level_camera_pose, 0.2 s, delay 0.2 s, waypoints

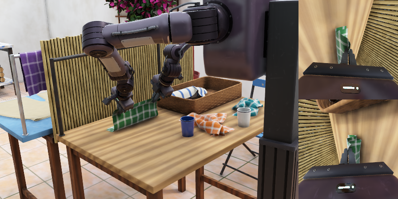R -2 487 1580, -42 79 45, 53 62 -58, 2. L -157 488 1440, -21 76 61, -53 -62 58, 2. Camera 583, -2 29 96, 100 5 0
R499622645458579545553562442002 L461622610479576561447438558002

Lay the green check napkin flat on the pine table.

R504628640458578546553562443000 L465628605478575562447438558000
